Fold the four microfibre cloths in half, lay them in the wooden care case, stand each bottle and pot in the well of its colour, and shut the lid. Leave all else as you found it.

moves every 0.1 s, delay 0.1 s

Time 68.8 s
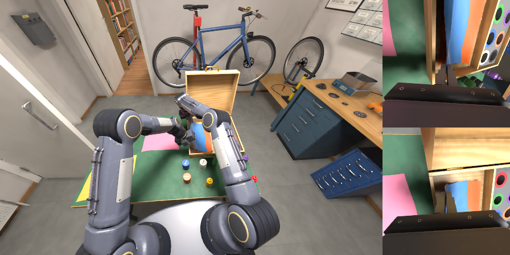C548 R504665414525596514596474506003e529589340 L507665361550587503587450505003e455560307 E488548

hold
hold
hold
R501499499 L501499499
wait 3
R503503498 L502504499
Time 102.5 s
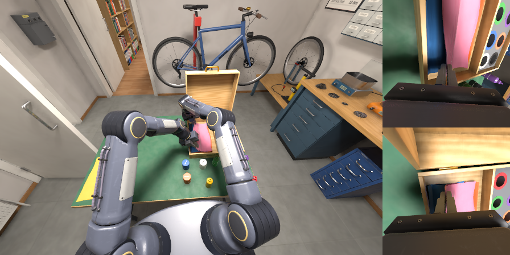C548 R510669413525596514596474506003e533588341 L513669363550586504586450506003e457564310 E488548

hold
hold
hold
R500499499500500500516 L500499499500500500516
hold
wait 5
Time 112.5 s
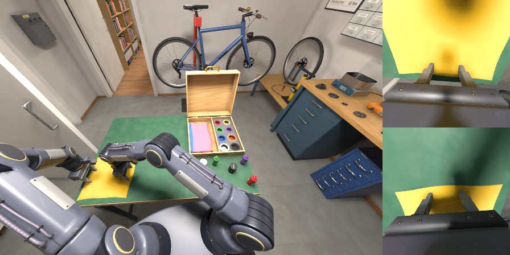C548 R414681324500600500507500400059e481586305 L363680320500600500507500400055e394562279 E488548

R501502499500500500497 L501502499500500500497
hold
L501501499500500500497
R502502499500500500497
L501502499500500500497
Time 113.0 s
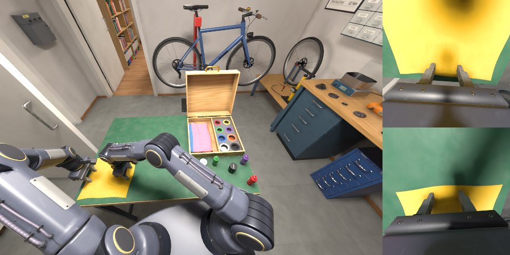C548 R414681324500600500507500400054e481586305 L362680320500600500507500400050e394562279 E488548

R502502499500500500497
L501501499500500500497
R502501499500500500497
L501502499500500500497
R501502499500500500497
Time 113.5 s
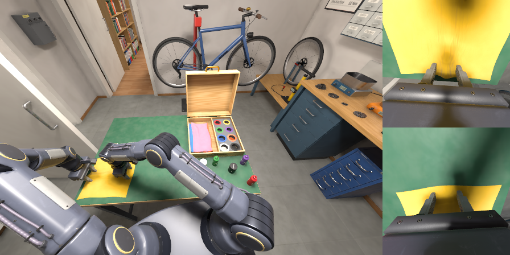C548 R414680324500600500507500400049e481586305 L363680320500600500507500400043e394562279 E488548

L501501499500500500497
R501501499500500500497
L501502499500500500497
R502502499500500500497
L501501499500500500497
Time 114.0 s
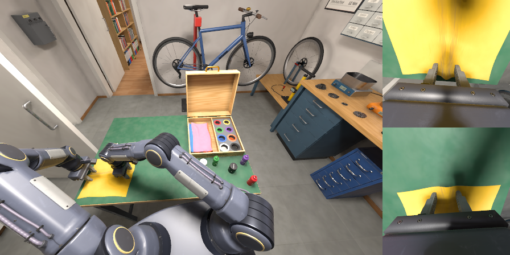C548 R413681324500600500507500400042e481586305 L362680320500600500507500400038e394562279 E488548

R502502499500500500497
L501502499500500500497
R502502499500500500497
L501501499500500500497
R501502499500500499497
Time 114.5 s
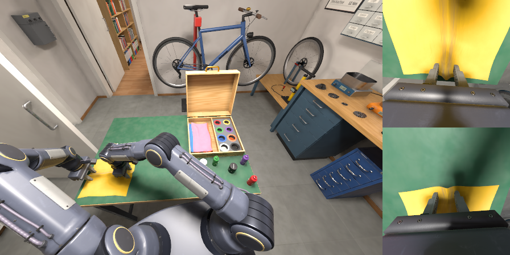C548 R414681324499600500507500400037e481586305 L362680320500600500507500400031e394562279 E488548

L501502499500500500497
R502501499500500500497
L501501499500500500497
R502502499500500500497
L501502499500500500497
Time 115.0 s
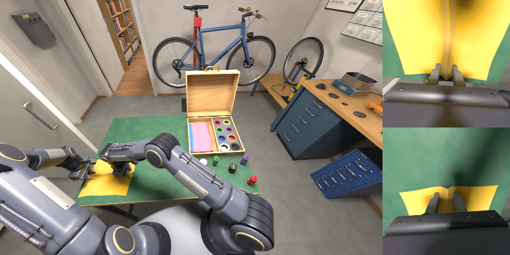C548 R414681324500600500507500400029e481586305 L362680320500600500507500400027e394562279 E488548

R502501499500500500497
L501501499500500500497
R501502499500500500497
L501502499500500500497
R502501499500500500497
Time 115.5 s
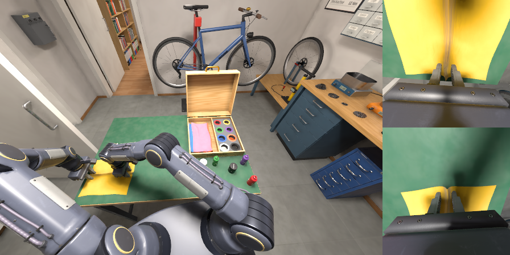C548 R414681324500600500507500400024e481586305 L362680320500600500507500400020e394562279 E488548

L501501499500500500497
R501502499500500500497
L501502498500500500497
R502501499500500500497
L501501498500500500497
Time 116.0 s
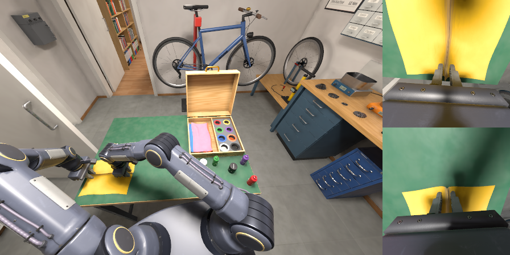C548 R414681324500600500507500400017e481586305 L362680320500600500507500400015e393562279 E488548

R502502499500500500497
L502502499499500500497
R502502499500500500497
L501501499500500500497
R501502499500500499497
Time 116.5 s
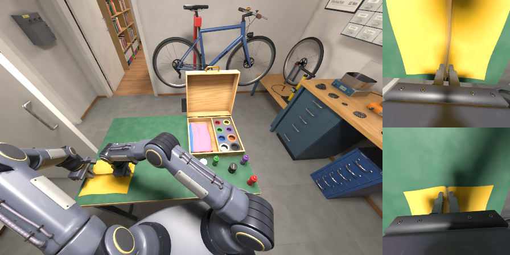C548 R414681324499600500507500400012e481586305 L362680320500600500507500400003e394562279 E488548

L501502498500500500497
R501501499500500500497
hold
L502501499500500500508
R502500500 L502500499500500500507
R501492500501499500497 L502492499
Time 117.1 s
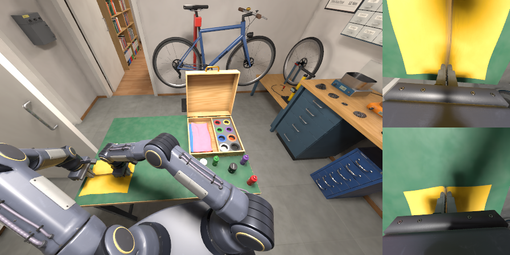C548 R414680324500600500507500400003e481586305 L362680320500600500507500400002e394562279 E488548

R501482500e504492501 L502482499
R501472499 L502472499500499500500
R502468499500500500507 L502468499
R502467498 L502467499
R502468499 L502468500
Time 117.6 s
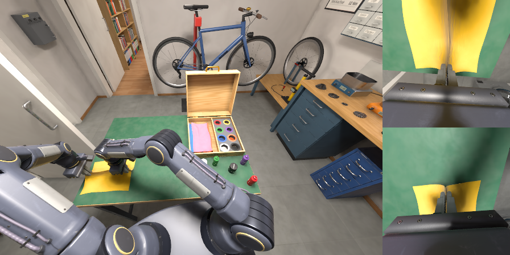C548 R414669324500600501508501400003e484578304 L363669320500600500508500400003e398554274 E488548

R502470500 L502469500
R502471500 L502471500
R504472501 L504472500
R507474503500499500500 L507474501500499500500
R512476508500497500500 L512476503500497500500
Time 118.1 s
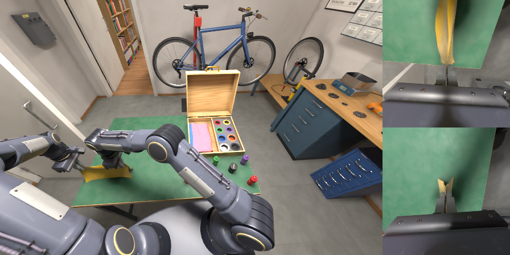C548 R415653324500600501508501400003e488571303 L364653320500600500508500400003e403548268 E488548

R517476512500496500500 L517476505500495500500
R522478516500494500500 L523477505500494500500
R524479517500493500500 L525479506500494500500
R523482516500494500500e520489512 L524482505500494500500
R518487513500495500500 L520487504500495500500
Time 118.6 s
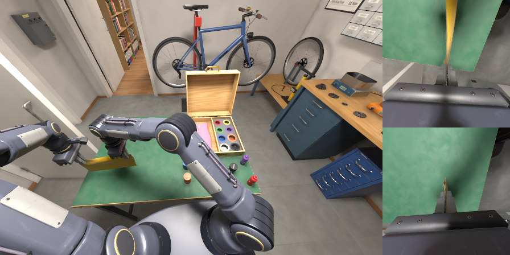C548 R424641332500600501518501402003e498563307 L374641323500600500517500401003e409542264 E488548

R511493508 L511492502500497500500
L504497500
hold
L501500499
hold
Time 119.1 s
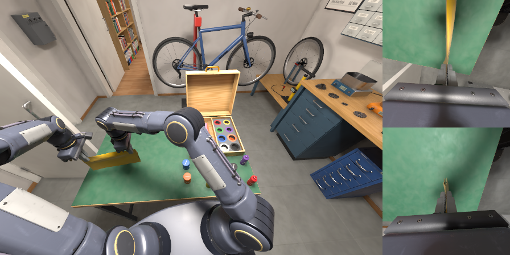C548 R428639335500600500521500402003e500562309 L378639324500600500521500402003e410541264 E488548

hold
hold
hold
hold
hold
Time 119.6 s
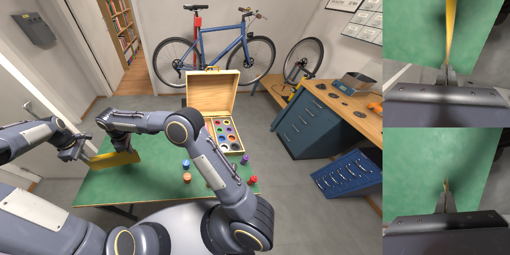C548 R428639335500600500521500402003e500562309 L378639324500600500521500402003e410541264 E488548

hold
hold
hold
hold
R507498504500499500500 L507498502500499500500
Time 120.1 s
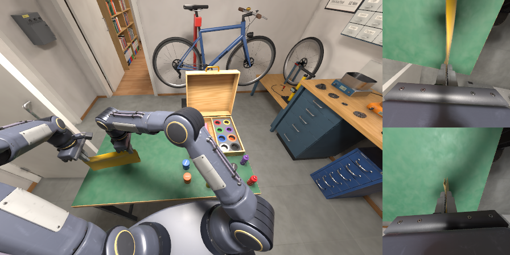C548 R428639335500600500521500402003e500562309 L378639324500600500521500402003e410541264 E488548

R513497509499498500500 L514497506500498500500
R518497514499497500500 L520496509500497501500
R522497517500496500500 L524496511500496500500
R527496521501495500500 L529496513500495500500
R532495525500494500500 L534495514499494500500
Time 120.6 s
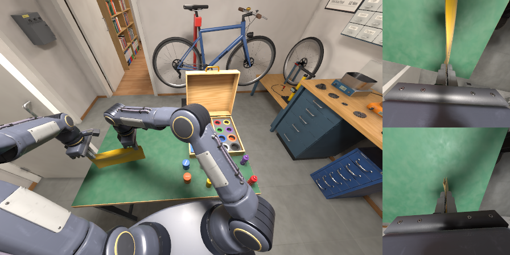C548 R436638342500600500526500403003e507559312 L387638329500600500526500403003e413540266 E488548

R534495526500493500500 L537495514499493500500
R533495526500493500500 L537496514499492499500e512498512
R532495526500492500500 L537496513499492499500
R532496526500492500500 L537495514499492499500
R532497525501492500500 L538496513498492499500
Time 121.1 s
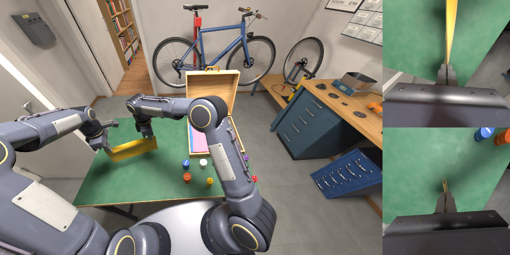C548 R453636356500600499539500408003e519557318 L406636337501600498539497408003e419539271 E488548

R532496525501492499500 L539496512498492499500
R532497525500492499500e520505512 L538497511498492499500
R532497525500491500500e521505512 L539497511498491498500
R532497525500491500500 L540497512498491498500
R530497523500491500500 L540497510498491499500
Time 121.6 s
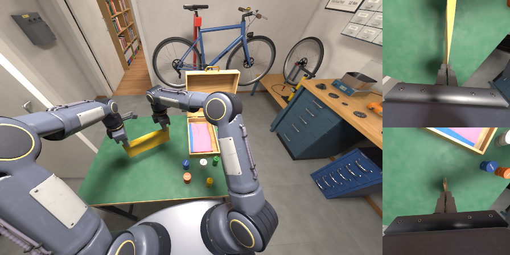C548 R470634370500600500553500415003e530557323 L426634344504600494553492416003e425540278 E488548

R530498523500491500500 L540498509498491499500
R530499523500490500500 L540499510499491498500
R530499523501490500500 L541499510498490497500
R529499523501490499500 L542499509498489497500
R529499523501489499500 L542499509497489497500
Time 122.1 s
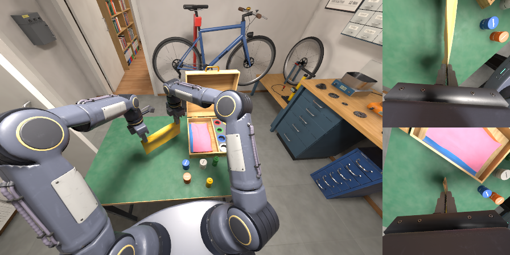C548 R486634384500600500568500426003e538560327 L448634350509599491567487427003e433542285 E488548

R528500522501488499500 L542499509497489497500
R528499522502488499500 L543499509497488496500
R528499523502488499500 L546499508497487495500
R527499521502488499500 L546499508497487495500
R526499520502487498500 L545499508497488495500
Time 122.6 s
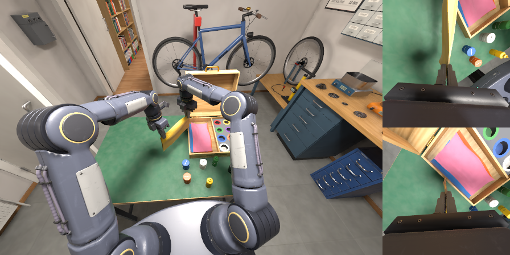C548 R501634397501600502582500443003e544564331 L472634355518598488581478445003e442546293 E488548

R527499519502487498500 L546499508498487494500
R527499518502487499500 L547499508498487494500
R527499517502487499500 L548499507498487494500
R526499515502486499500e512511507 L549500506498487494500
R527500514502486499500 L550500506498486494500
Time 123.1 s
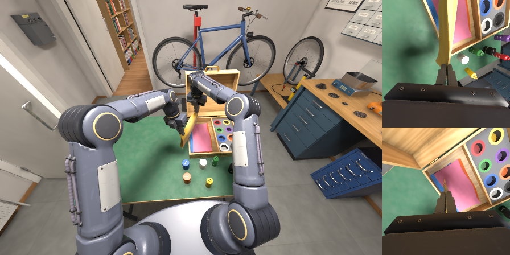C548 R515634407502600506594500465003e549568333 L497633360530595489589468467003e452551298 E488548

R528500513502486500500 L551500507499486493500
R527501512502486500500 L551501507499486493500e525509506
R526502510502486500500 L550503506499486493500
R524504507502487499500 L548504505500486493500
R523506505502488499500 L545506504500487493500
